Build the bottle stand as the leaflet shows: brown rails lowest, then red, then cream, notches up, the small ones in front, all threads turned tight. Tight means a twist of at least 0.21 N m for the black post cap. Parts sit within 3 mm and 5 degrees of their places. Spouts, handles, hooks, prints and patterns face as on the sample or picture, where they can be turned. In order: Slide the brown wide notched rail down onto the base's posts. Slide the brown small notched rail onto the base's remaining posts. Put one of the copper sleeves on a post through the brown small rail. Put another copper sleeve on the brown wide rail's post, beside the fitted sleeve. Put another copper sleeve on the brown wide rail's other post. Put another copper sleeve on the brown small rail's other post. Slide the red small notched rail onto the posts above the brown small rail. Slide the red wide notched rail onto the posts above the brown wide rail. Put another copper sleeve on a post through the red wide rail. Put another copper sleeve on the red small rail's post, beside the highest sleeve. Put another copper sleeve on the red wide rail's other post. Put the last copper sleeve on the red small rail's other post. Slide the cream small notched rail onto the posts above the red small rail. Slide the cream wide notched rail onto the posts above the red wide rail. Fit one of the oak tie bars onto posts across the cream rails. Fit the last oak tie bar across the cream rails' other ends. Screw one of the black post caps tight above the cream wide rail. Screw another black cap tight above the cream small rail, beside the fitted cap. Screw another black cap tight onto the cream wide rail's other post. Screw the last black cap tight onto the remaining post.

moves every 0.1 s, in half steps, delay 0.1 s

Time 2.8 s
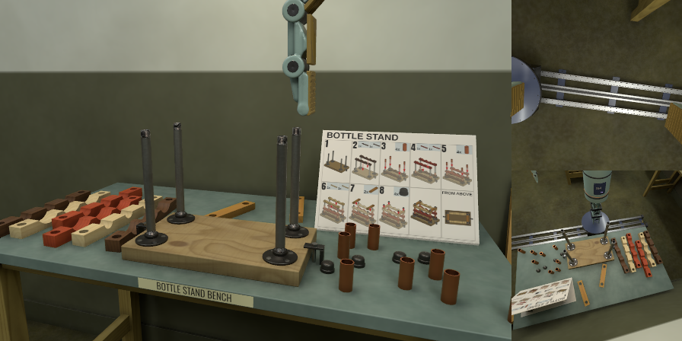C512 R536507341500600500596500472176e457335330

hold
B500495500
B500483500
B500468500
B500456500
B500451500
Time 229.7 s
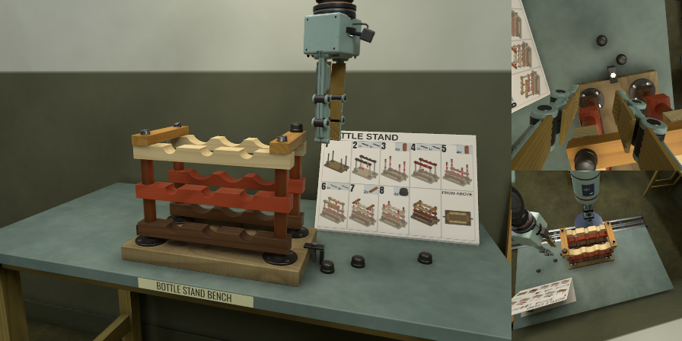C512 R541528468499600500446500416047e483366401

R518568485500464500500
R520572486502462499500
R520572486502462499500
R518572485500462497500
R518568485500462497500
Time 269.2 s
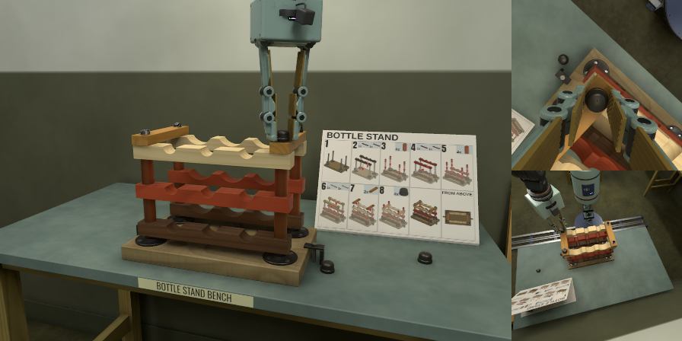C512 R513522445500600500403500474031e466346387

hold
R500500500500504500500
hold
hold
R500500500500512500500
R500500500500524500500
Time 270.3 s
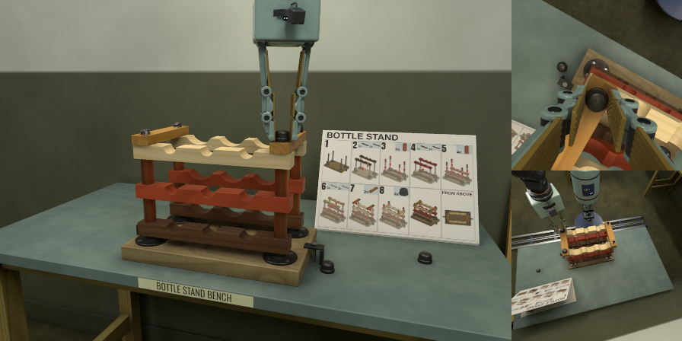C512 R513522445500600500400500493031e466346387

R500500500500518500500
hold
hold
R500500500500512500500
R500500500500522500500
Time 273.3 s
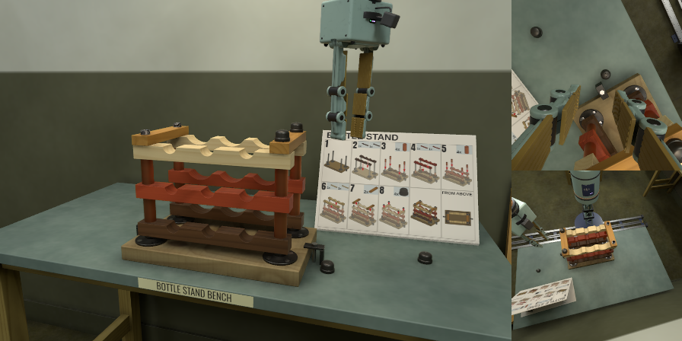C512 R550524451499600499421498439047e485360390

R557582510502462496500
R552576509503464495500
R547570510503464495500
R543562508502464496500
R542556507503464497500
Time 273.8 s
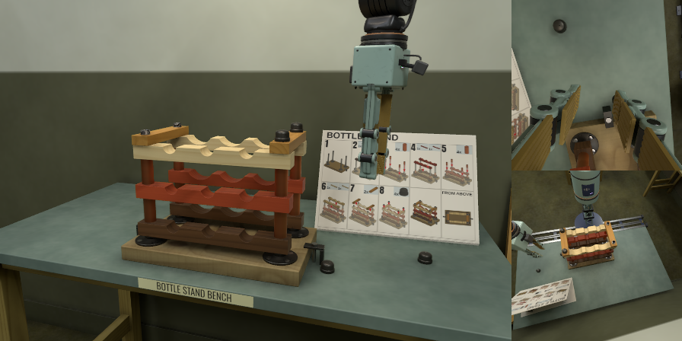C512 R564544454499600499447498415047e500377397

R539550507503464497500
R536546506502464496500
R532540507502462496500
R531536506502462499500
R531532506502464499500
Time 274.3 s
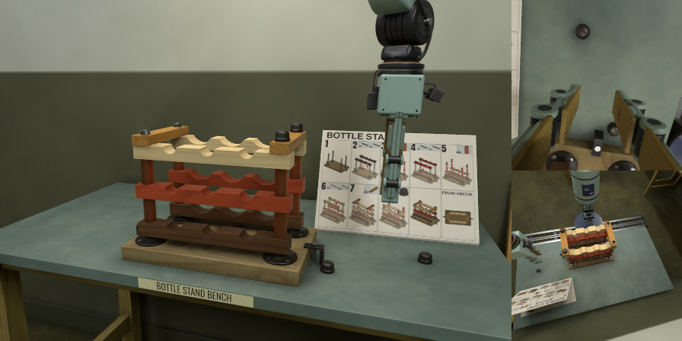C512 R574556455499600499480499402047e508390400

R528532505502464499500
R525528505502464496500
R524526504502464496500
R524522504502464499500
R524520504502464499500
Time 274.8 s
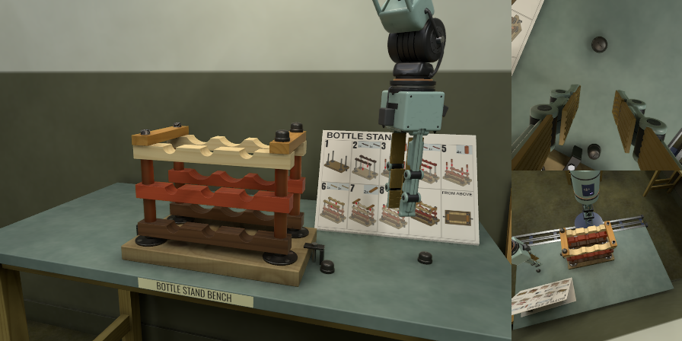C512 R581564457499600500515500401047e514400402

R522520505502464499500
R519516505502464499500
R521516503502464499500
R521518503500464497500
R521516503500462497500
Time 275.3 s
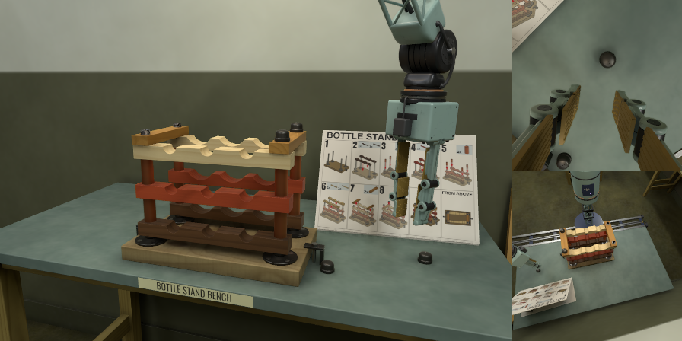C512 R588570458499600500551500414047e519408402

R519516505502462499500
R521518503500464500500
R521518503500464500500
R521520503502464499500
R520522502502464499500
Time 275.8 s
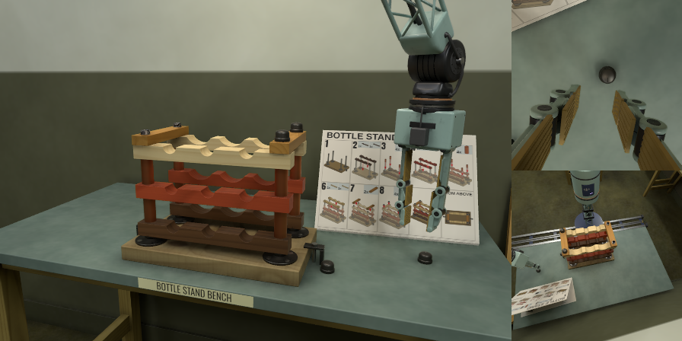C512 R593574459499600499576500435047e521414403

R520524502502464499500
R519526505502466499500
R515528503500470497500
R514528504500476497500
R508526501502484499500
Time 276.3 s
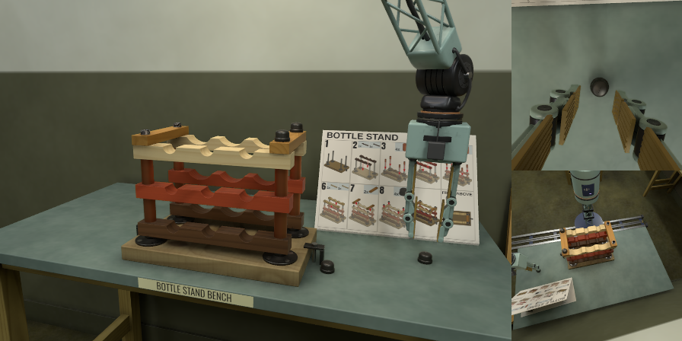C512 R598581460499600500593500462047e525422403

R506522501502492499500
R501512502
hold
hold
R500500500500500500500
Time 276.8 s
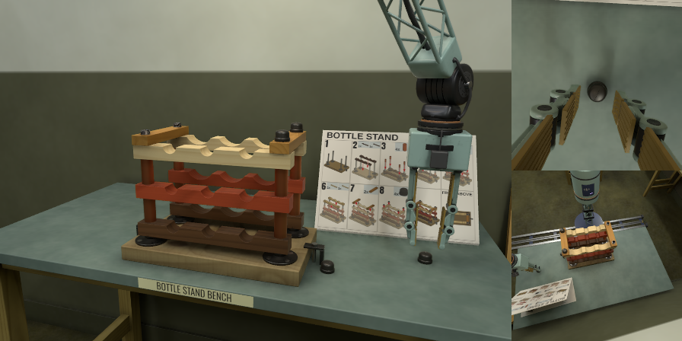C512 R599585460500600500595500468047e526426404

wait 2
R501512502
R501526502
R500540500
R499542498
R500534500
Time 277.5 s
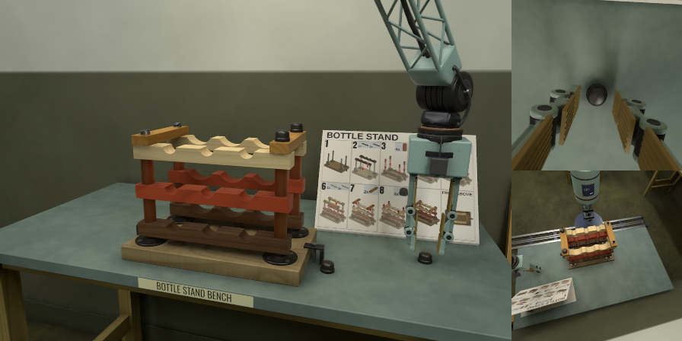C512 R599590460499600500595500468047e527430405

R500522500
hold
R500502500
hold
R500500500500500500474
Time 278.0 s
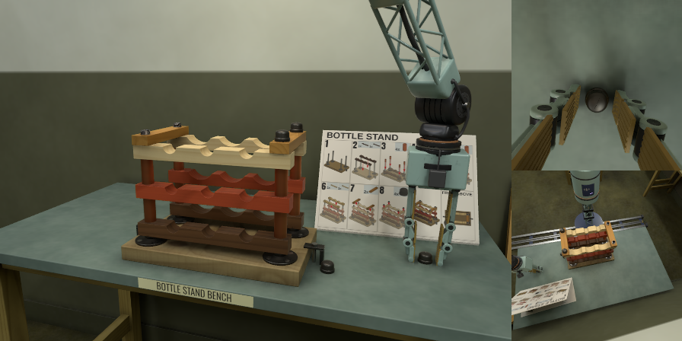C512 R599595460500600500595500468047e528434405

hold
hold
hold
hold
hold
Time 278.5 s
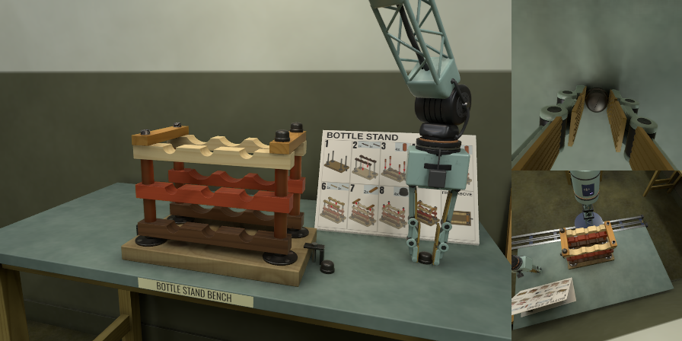C512 R599595460500600500595500468031e528434405

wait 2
R500486500
R500466500
R498436501500498500500
R494414502500494500500
R481400505498486501500
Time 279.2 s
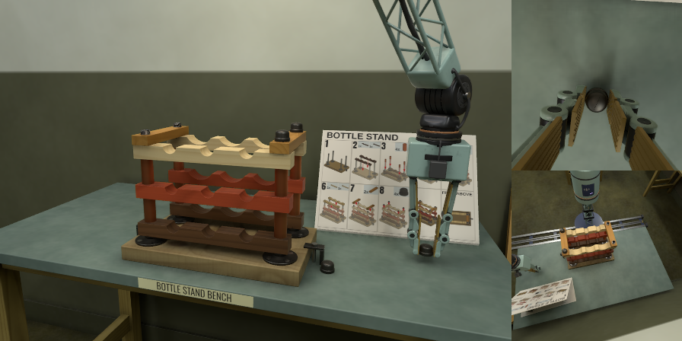C512 R599588460500600501595500468031e526428404

R470400507497476503500
R462412511497468503500
R458424512497464503500
R455440514498464501500
R455448514500462503500
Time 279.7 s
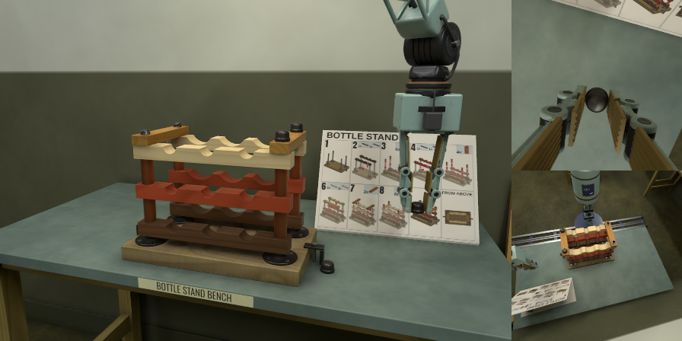C512 R591563462501600500600499491031e517407403

R455450514498462504500
R456450513498464504500
R456450513498464501500
R455446511498462501500
R455440511498462501500
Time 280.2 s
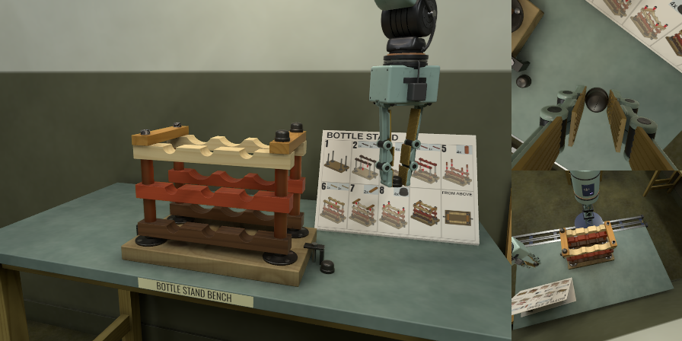C512 R577548466501600500595499530031e505390403

R453438513498464504500
R455432514498464504500
R456428513500462503500
R456422513498462501500
R455420514498464501500
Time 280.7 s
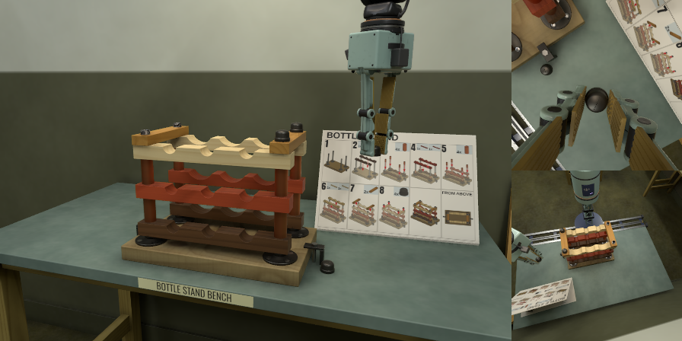C512 R566532469501600500581499559031e497379402

R450430515498464501500
R445438515498464504500
R437448518500464503500
R431460521500462503500
R425470523498462501500
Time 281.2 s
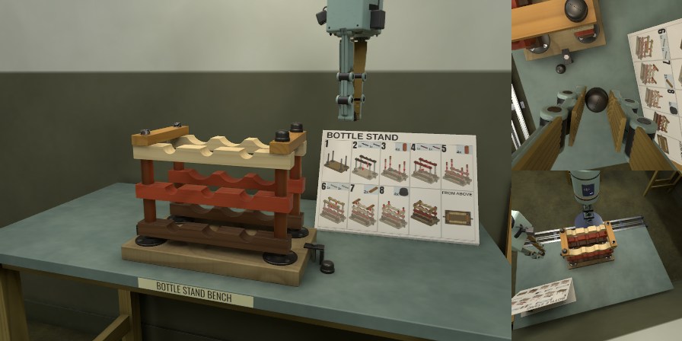C512 R550512474501600500553499585031e481364399

R423476523498464501500
R420484522500464503500
R418488524500464503500
R415492526500464503500
R412496526500464503500
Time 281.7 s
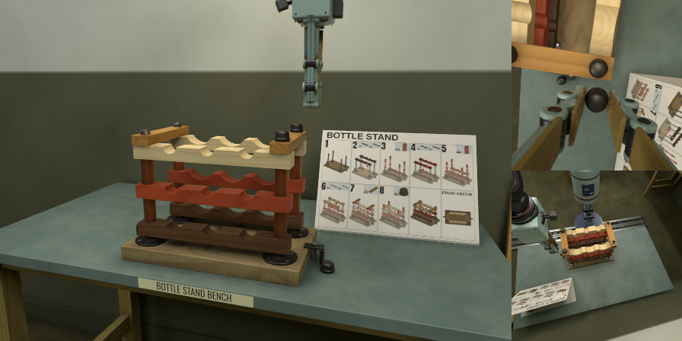C512 R530507480501600500523499597031e470358400

R410498526500462503500
R407502525500462503500
R408506527500464503500
R408508527500464503500
R406508528500464503500
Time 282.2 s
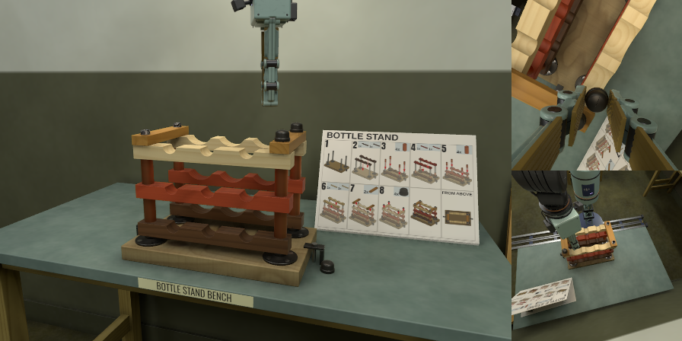C512 R505508487501600500488500599031e457354404

R405510527500464503500
R405510527500462503500
R405510527500462503500
R405512527500464503500
R405512527501464502500
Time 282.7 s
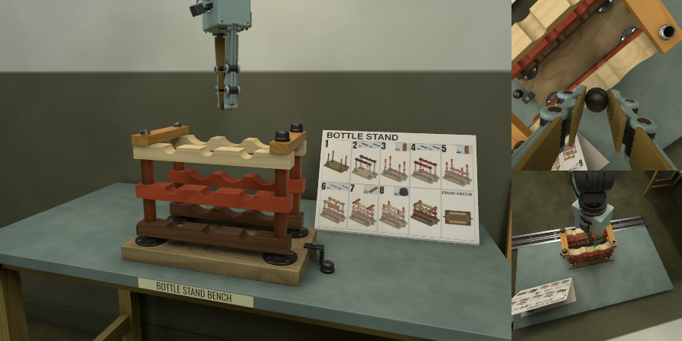C512 R479510494501600499454501589031e443353409

R406514528501464502500
R410514526501466504500
R421514524501470504500
R436514517500476503500
R458512512500484503500
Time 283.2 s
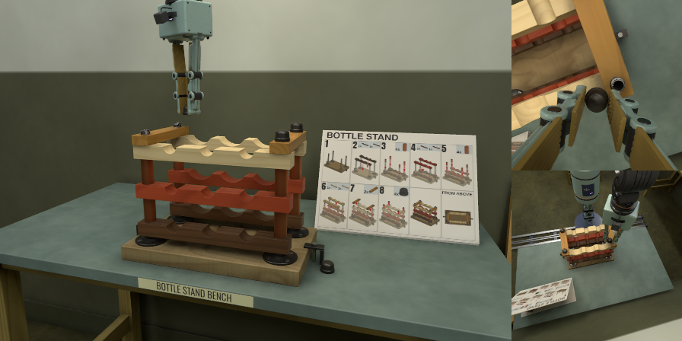C512 R455514502501600499428501569031e431354414

R477512506501490502500
R491506502
hold
hold
hold
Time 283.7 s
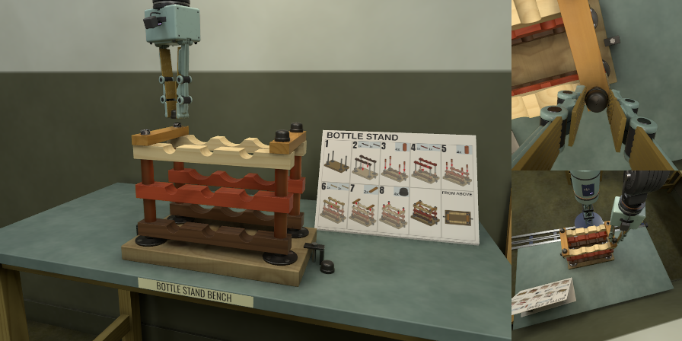C512 R448516503500600500422500562031e428355416

hold
R500512500
R498522501
R498522501
R500514500500506500500
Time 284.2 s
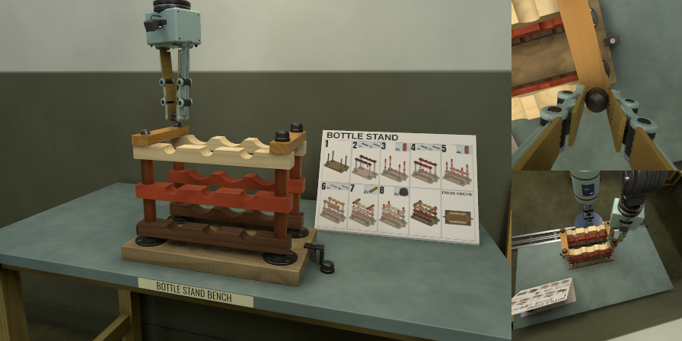C512 R448519503500600500422500562031e428356418

R500506500501534502500
R500502500501564502500
R500502500500578500500
R500502500500582500500
R500502500500582500500
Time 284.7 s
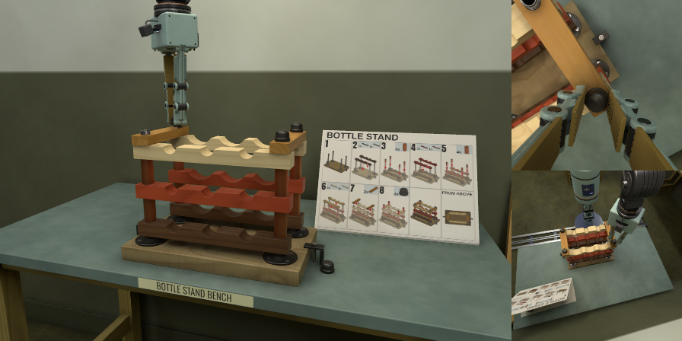C512 R448520503500600500452500588031e428357418

R500502500500582500500
R500502500500582500500
R500502500500582500500
R500502500500582500500
R500502500500580500500
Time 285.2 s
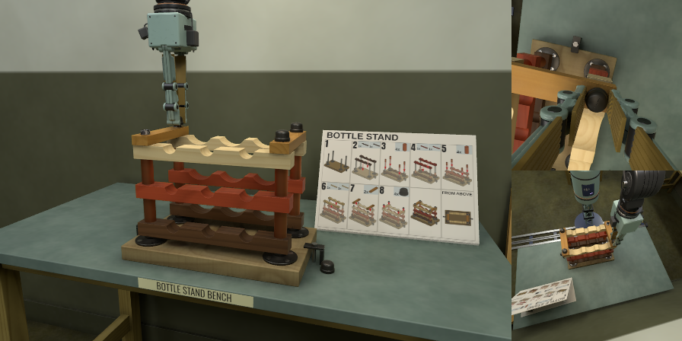C512 R448521503500600500528500596031e428357418

R500502500500580500500
R500502500500582500500
R500502500500582500500
R500502500501580502500
R500502500500580500500
